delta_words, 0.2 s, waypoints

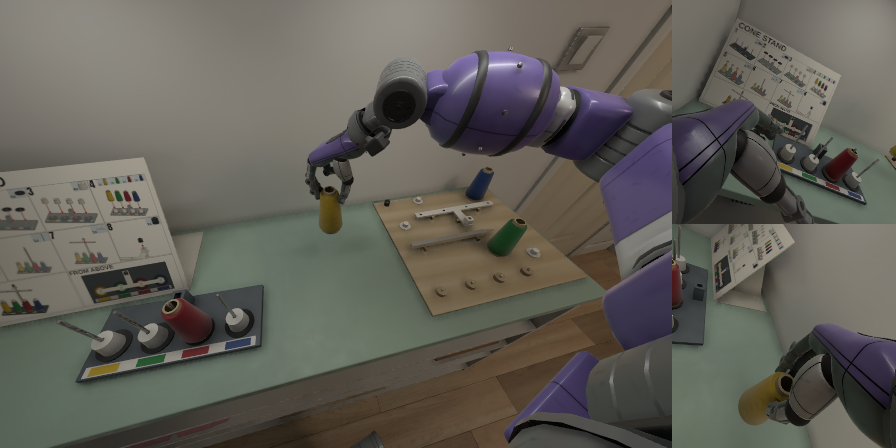R -13 290 367, 0 100 0, -91 0 42, 33, tips 16 21 124, 23 69 126, 6 69 125, -10 43 56. L -463 315 -59, 73 50 47, 55 0 -84, 96, tips 15 12 123, 21 -106 124, 4 -106 125, -13 -107 122. Base. Head -29 46. Camera 490, 0 72 70, 100 0 0

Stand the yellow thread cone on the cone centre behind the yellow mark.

R left 47 up 8 near 26 ccw 3 tipleft 1 close 14t501518496i499491498m500493497r500499501 L right 0 B500500500 E501500
